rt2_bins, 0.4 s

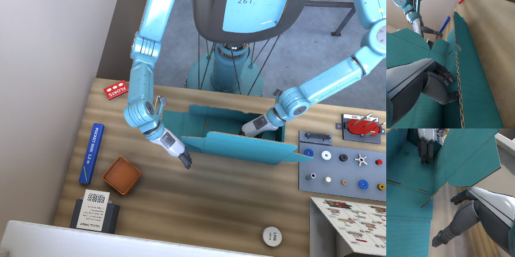R 537 -306 49, 2 1 -100, 75 67 2, 96, tips 15 -12 123, 21 104 125, 4 106 125. L 521 -48 19, 26 -2 -96, -16 98 -7, 28, tips 15 -25 124, 21 -68 125, 4 -68 125. Base. Camera 785 -275 969, -33 4 -94, 11 99 0

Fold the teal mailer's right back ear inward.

0 100 130 128 128 128 115 0 128 128 128 128 128 128 128 128 128 125 131 128 128 128 128 192 128 128 128 128 128 128 128 128 128 128 128 128
